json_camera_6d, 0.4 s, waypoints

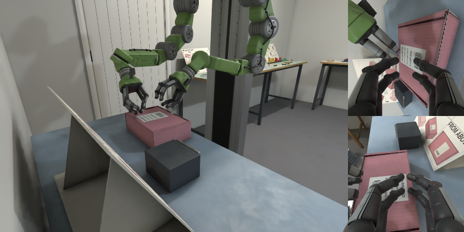R -139 -30 778, 36 88 -32, -87 19 -46, 4, tips 18 -10 147, 18 10 146, -18 11 147, -18 -11 147. L -46 -64 823, -65 74 -20, 51 61 60, 30, tips 19 23 146, 18 -23 146, -18 -23 147, -18 23 147. Base. Camera 1169, -2 -93 -36
{"right": {"position": [-0.139, -0.030, 0.778], "rotation": [0.340, -0.443, -0.829, -0.867, 0.193, -0.459], "gripper": 0.004, "thumb": [0.018, -0.010, 0.147], "index": [0.018, 0.010, 0.146], "middle": [-0.018, 0.011, 0.147], "ring": [-0.018, -0.011, 0.147]}, "left": {"position": [-0.046, -0.064, 0.823], "rotation": [-0.567, -0.289, 0.771, 0.510, 0.612, 0.604], "gripper": 0.030, "thumb": [0.019, 0.023, 0.146], "index": [0.018, -0.023, 0.146], "middle": [-0.018, -0.023, 0.147], "ring": [-0.018, 0.023, 0.147]}, "base": [0.000, 0.000, 0.000]}

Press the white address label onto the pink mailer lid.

{"right": {"position": [-0.157, -0.044, 0.837], "rotation": [0.347, -0.448, -0.824, -0.857, 0.206, -0.473], "gripper": 0.004, "thumb": [0.018, -0.010, 0.146], "index": [0.018, 0.010, 0.146], "middle": [-0.018, 0.010, 0.147], "ring": [-0.018, -0.010, 0.146]}, "left": {"position": [-0.106, -0.042, 0.786], "rotation": [-0.586, -0.281, 0.760, 0.631, 0.430, 0.645], "gripper": 0.030, "thumb": [0.019, 0.023, 0.146], "index": [0.018, -0.023, 0.146], "middle": [-0.018, -0.023, 0.147], "ring": [-0.018, 0.023, 0.147]}, "base": [0.000, 0.000, 0.000]}
